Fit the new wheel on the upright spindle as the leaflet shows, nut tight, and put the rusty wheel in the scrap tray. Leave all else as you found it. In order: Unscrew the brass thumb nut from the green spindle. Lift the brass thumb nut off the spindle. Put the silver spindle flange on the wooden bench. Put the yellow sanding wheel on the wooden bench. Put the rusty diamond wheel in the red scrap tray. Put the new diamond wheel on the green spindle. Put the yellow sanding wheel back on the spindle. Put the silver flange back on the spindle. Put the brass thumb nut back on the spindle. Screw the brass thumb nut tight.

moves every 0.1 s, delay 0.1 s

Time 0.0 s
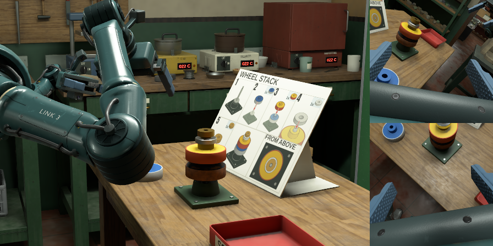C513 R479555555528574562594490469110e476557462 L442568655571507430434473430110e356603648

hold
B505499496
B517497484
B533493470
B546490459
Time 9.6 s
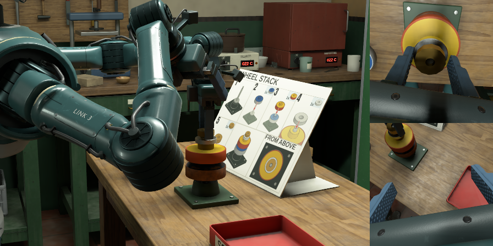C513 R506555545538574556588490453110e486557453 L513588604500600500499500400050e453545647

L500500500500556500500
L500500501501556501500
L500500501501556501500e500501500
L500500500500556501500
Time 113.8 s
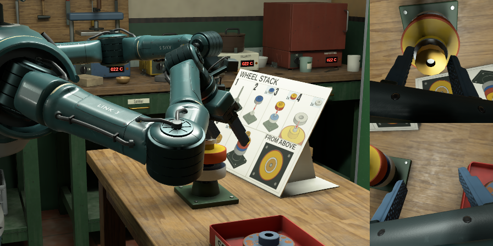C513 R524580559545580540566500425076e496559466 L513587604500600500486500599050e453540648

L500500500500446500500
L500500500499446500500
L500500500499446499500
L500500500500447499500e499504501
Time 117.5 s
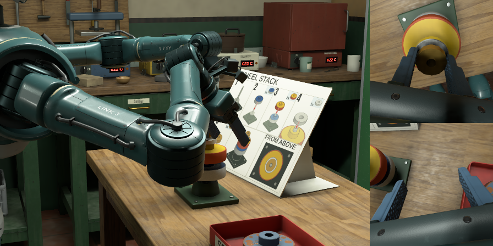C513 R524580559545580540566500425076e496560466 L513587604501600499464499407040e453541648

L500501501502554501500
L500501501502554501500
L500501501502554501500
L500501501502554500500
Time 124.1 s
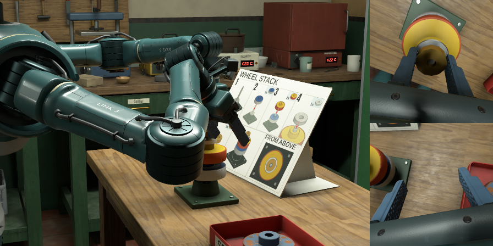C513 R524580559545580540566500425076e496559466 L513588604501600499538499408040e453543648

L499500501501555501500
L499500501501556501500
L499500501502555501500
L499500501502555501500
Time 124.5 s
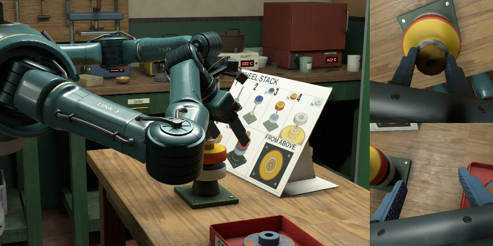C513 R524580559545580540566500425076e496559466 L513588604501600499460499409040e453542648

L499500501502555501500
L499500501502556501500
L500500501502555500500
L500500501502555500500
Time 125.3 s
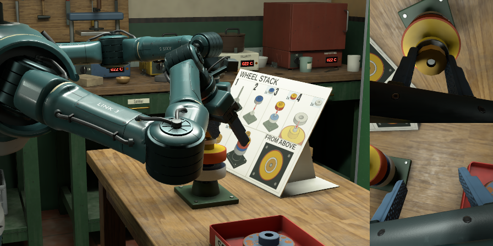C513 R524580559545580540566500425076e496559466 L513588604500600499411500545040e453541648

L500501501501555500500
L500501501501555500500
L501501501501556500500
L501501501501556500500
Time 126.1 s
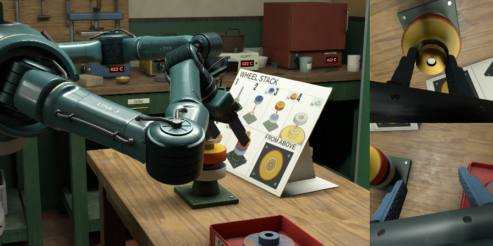C513 R524580559545580540566500425076e496559466 L513588604500600499518501598041e453540648

hold
L499500501501501500519
hold
hold
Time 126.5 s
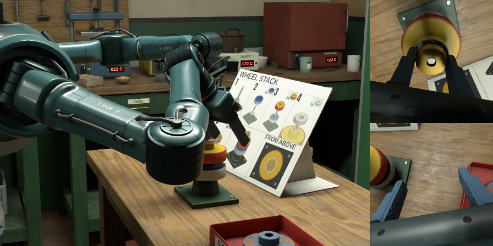C513 R524580559545580540566500425076e496559466 L513588605500600500519500598051e453540648

hold
L500497499500501500520
L500484500
L498470502500500499500
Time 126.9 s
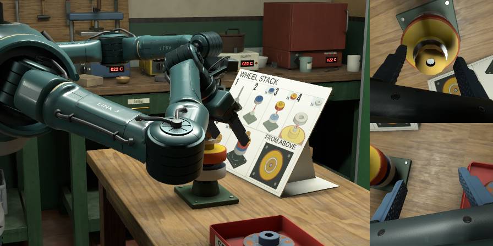C513 R524580559545580540566500425076e496559466 L513585605500600500520500598078e453539648

L494468506501500495500
L489476510501500490500
L485486515501500485500e477498533
L481492519502500482500e471503538
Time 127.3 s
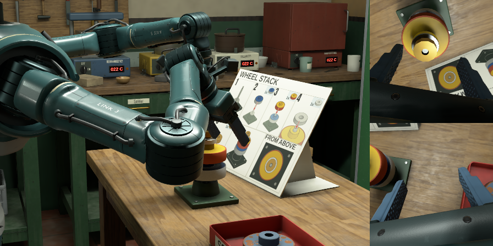C513 R524580559545580540566500425076e496559466 L508575608514599502520496598080e447535657

L479494520502500481500
L478494520502500480500
L478495520502500481500
L477494520502500481500
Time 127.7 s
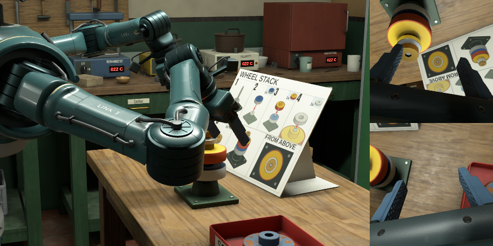C513 R524580559545580540566500425076e496560466 L500573616539592505517487598080e436536669

L478494519501500482500
L480495517501500484500
L488497510501500490500
hold
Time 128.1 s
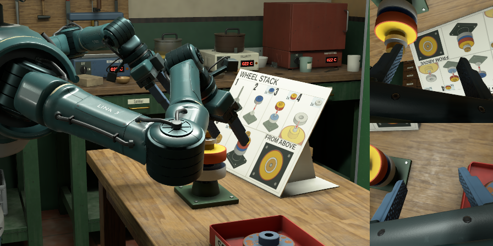C513 R524580559545580540566500425076e496560466 L491571624560580508513481597080e419538680

L501500500
hold
hold
hold
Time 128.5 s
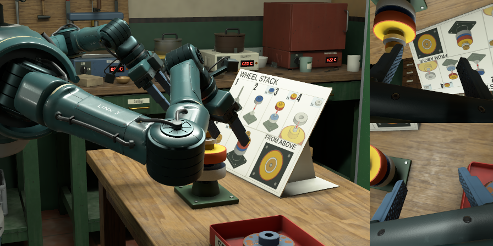C513 R524580559545580540566500425076e496560466 L491570624561579508513481597080e417539681

L500500500
hold
hold
hold
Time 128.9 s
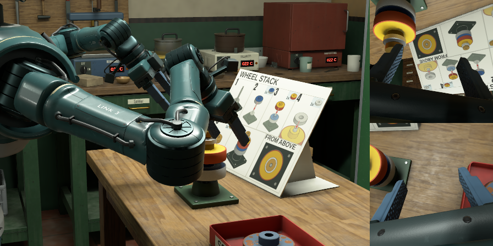C513 R524580559545580540566500425076e496560466 L491570624561579508513481597080e417539681

hold
hold
hold
hold
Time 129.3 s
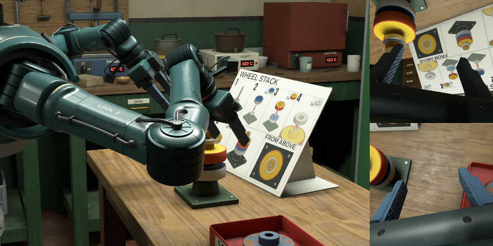C513 R524580559545580540566500425076e496560466 L491570624561579508513481597080e417539681

done
